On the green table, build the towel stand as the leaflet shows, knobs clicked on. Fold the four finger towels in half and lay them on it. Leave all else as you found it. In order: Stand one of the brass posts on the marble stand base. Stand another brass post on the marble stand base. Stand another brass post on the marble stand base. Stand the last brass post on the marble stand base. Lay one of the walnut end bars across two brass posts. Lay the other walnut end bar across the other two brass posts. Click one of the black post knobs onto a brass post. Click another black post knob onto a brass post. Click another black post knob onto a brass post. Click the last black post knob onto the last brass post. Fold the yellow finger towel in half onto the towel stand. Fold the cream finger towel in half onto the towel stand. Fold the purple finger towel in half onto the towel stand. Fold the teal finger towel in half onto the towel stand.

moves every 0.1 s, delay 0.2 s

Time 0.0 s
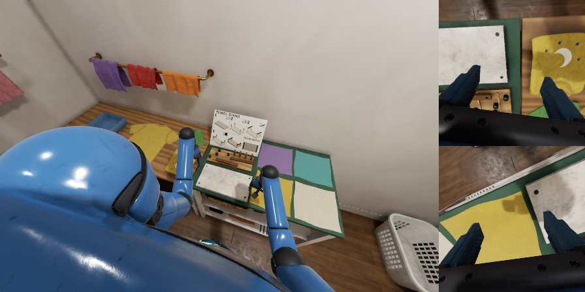C550 R558701332500600500415500552094e556645252 L463684376500600500415500552094e463649299 E531550

hold
E490506
E465521
E436538
E418549
E422546
E446532
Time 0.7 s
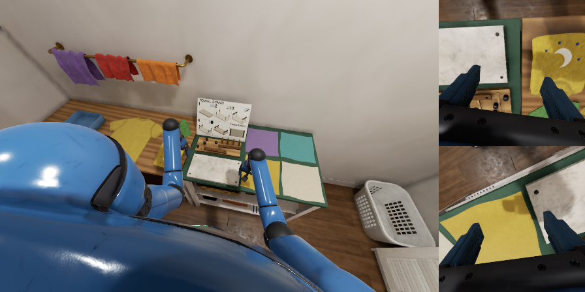C558 R535698344500600500405500532094e550643265 L432682366500600500405500532094e449646291 E519558

hold
hold
hold
hold
hold
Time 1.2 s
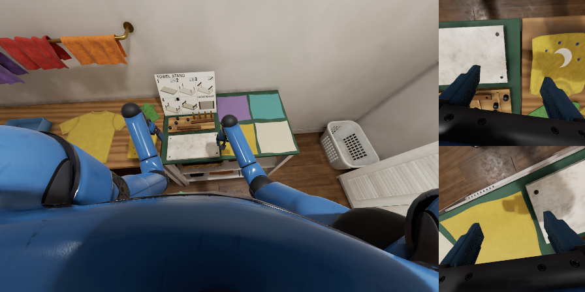C564 R514697350500600500401500514094e543641276 L409680352500600500401500514094e439645282 E508564

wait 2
B504505505
B510516515
B517527525
B523536533
B527543540
B528547543
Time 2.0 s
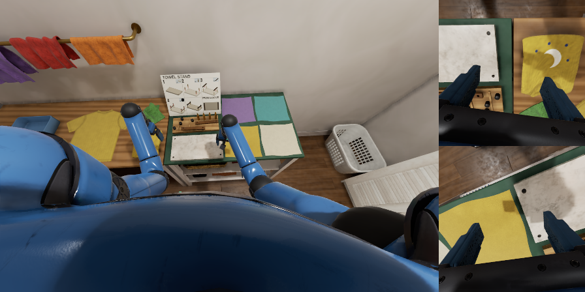C564 R513696350499600500401499514094e542641277 L408679353499600501401499514094e438645283 E508564

B527546542
B525541538
B521533532
B515524524
B508513513
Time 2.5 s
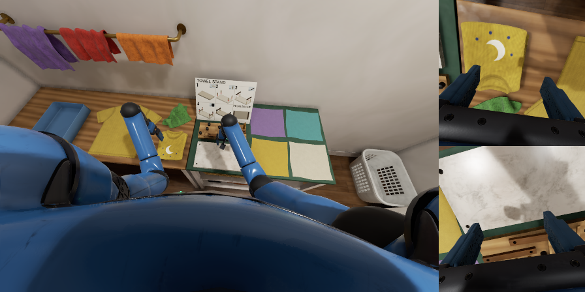C564 R514697349500600500401501514094e543641276 L410681352500600500401500514094e439644281 E508564

hold
hold
hold
L501499499
hold
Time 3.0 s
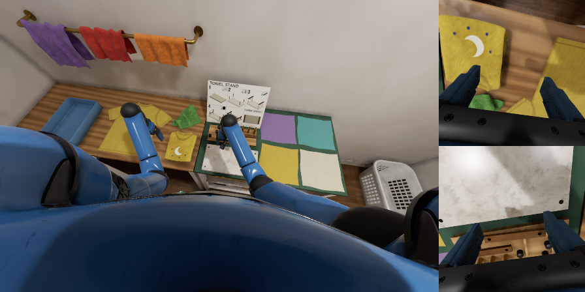C564 R513697350500600500401500514094e543641276 L409680352500600500401500514094e439645282 E508564

hold
hold
hold
hold
R505498501500499500500
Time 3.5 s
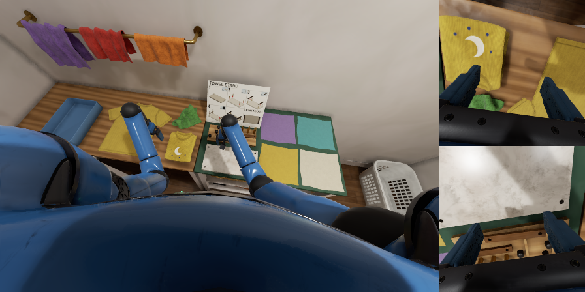C564 R514697350500600500401500514094e544641275 L409681352500600500401500514094e440644281 E508564

R508496504500498500492
R514494509500496500500
R521492514500494500483
R528489516500492500500
R532488517500491500478
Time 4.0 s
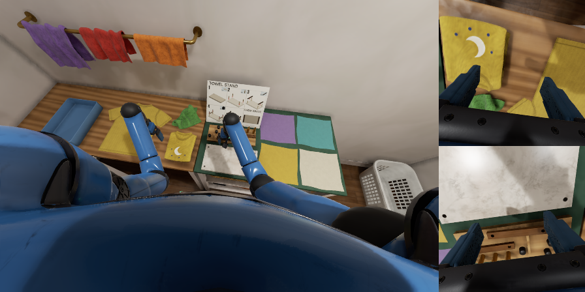C564 R519695353500600500400500509094e545640278 L409680352500600500401500514094e440645282 E508564

R534487519500490500500
R534487519500490500491
R533487518500491500500
R532486519500491499492
R532487519500490499500
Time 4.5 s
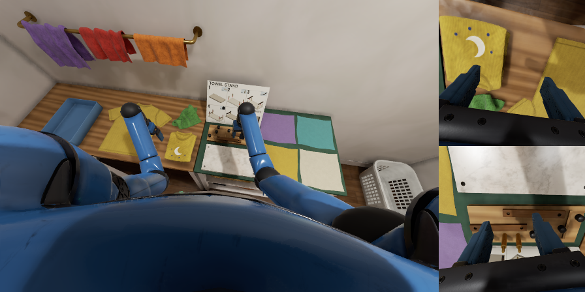C564 R536688363499600500400499491059e551637286 L409680352500600500401500514094e439645282 E508564

R533487519501490500491
R533487519501491500500
R533487519500491500494
R529488516500492499500
R524490514500493499500
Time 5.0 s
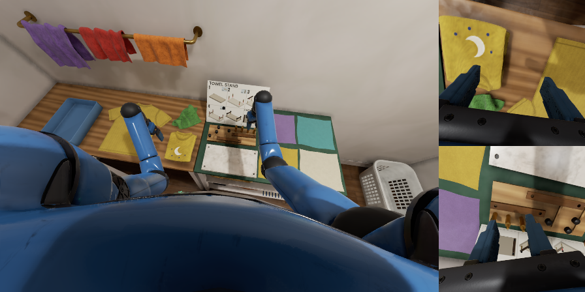C564 R555681374499600500404499473036e557631295 L409680352500600500401500514094e439645282 E508564

R517493510500495500500
R510495506500497500500
R504498502
R501499500501500500497
hold
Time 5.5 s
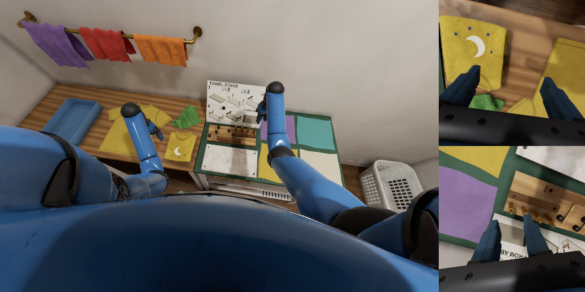C564 R565677380500600500407500463036e561627300 L409680352500600500401500514094e439645282 E508564

hold
hold
hold
hold
hold
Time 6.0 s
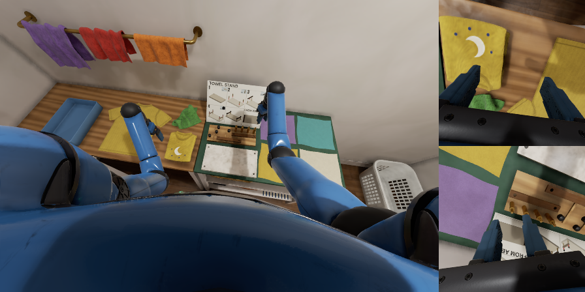C564 R565677380500600500407500463033e561627300 L409680352500600500401500514094e439645282 E508564

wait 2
R500504500e500504501 L500504500e500504500
R500511500e500511501 L500511500e500512500
R500518500e500518500 L500519500e500518500
R500524500e500520500 L500524500e500521499
R500525500e500520500 L500524500e501521499
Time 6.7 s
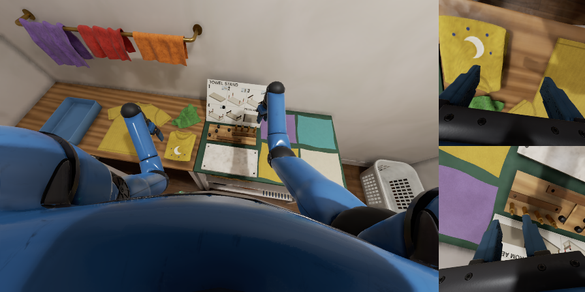C564 R565677380500600500407500463033e561627300 L409681353500600500401500514094e439645282 E508564

R500522500e500520500 L500522499e500520499
R500518499e500520500 L500519499e500520500
R500518499e500520500 L500518500e500520500
R500519500e500519501 L500518500e500520501
R500519500e500519501 L500519500e500520500
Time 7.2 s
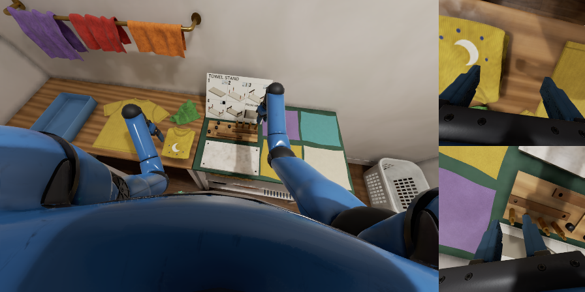C564 R565678380500600500407500463033e561627300 L409682352500600500401500514094e440645282 E508564

R500515500e500519501 L500516500e500519501
R500509500e500515501 L500509500e499515502
hold
hold
hold
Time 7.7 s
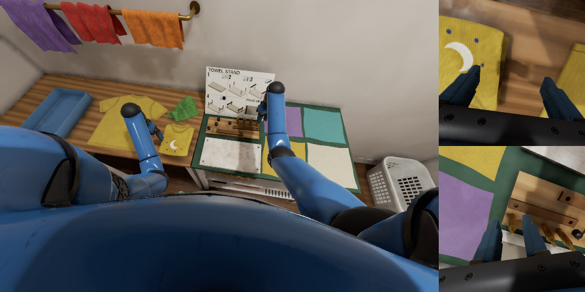C564 R565677380500600500407500463033e561627300 L409680352500600500401500514094e439644282 E508564

hold
hold
R499502502
R499504505
R498506510
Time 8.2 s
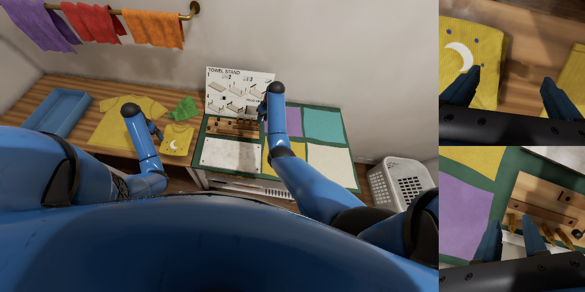C564 R565677380500600500407500463033e561627300 L409680352500600500401500514094e439644282 E508564

R497509513499500499500
R497512512
R497515509
R499517505
R500518502
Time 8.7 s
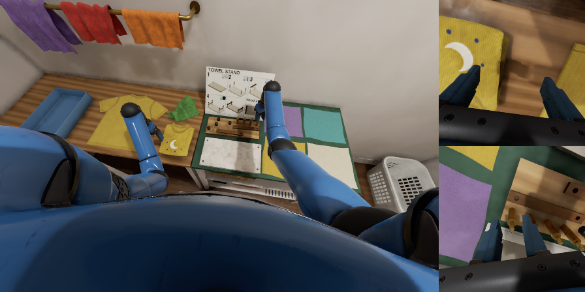C564 R564683386500600499407500463033e560621306 L409680352500600500401500514094e439645282 E508564

R500519500
R500518499
R500514500
R500508500
R500503500
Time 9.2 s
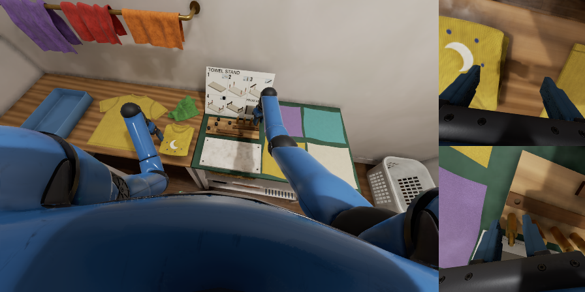C564 R564693386500600499407500463033e560619308 L409680352500600500401500514094e439645282 E508564

hold
hold
hold
R500500500500500500467
hold
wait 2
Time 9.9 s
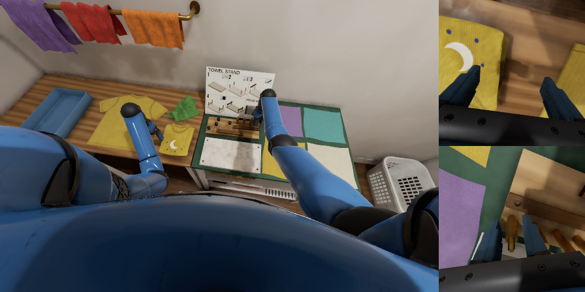C564 R564694386500600499407500463033e560618309 L409680352500600500401500514094e439645282 E508564

hold
hold
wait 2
R500498499
R500496500
R500494500
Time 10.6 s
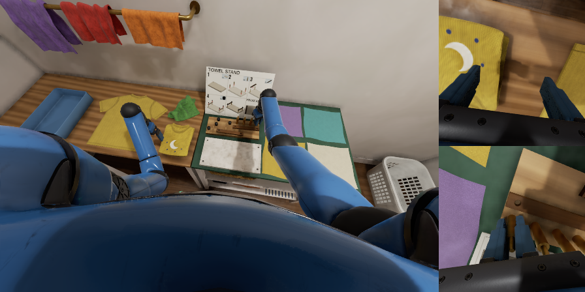C564 R564694386500600500407500463015e560619308 L409680352500600500401500514094e439644282 E508564

R500493500
R500494499
R500494499
R500494500
R500494500
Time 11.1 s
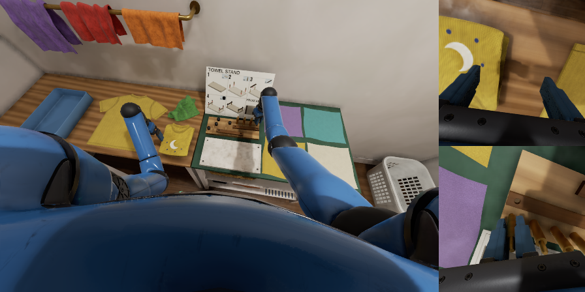C564 R564691386500600500407500463015e560620307 L409680352500600500401500514094e439645282 E508564

R500494500
R500495499
R500497499
hold
hold
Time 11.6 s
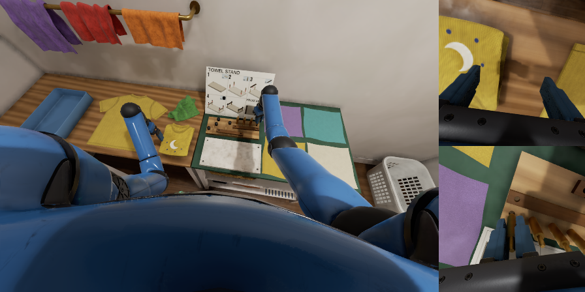C564 R564688386500600499407500463015e560620307 L409680352500600500401500514094e439645282 E508564

R500496500
R500491500
R500487496
R499486490501500501500
R498491478
R498497465
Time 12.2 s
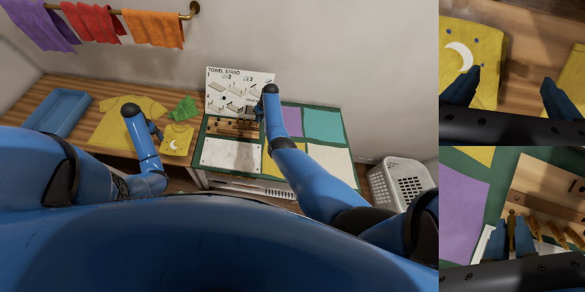C564 R564684385500600500407500463015e560623304 L409680352500600500401500514094e439645282 E508564

R497500459
R496501458
R496502457
R497502457
R496503458
